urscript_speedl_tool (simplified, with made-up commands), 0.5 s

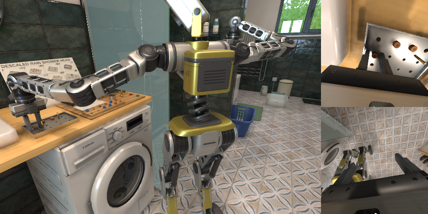R 428 127 1073, 0 100 0, 97 0 25, 110. L -563 347 662, 0 100 0, 57 0 82, 27. Base. Camera 1257, -1 37 93, 100 2 0

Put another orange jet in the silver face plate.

right: speedl(in_tool([0.000, 0.000, 0.000, 0.00, 0.00, 0.00]), a=5)
right: rq_move(0)
left: speedl(in_tool([-0.002, 0.019, -0.064, 0.00, 0.00, 0.00]), a=5)
left: rq_move(192)
set_base([0.000, 0.000, 0.000])
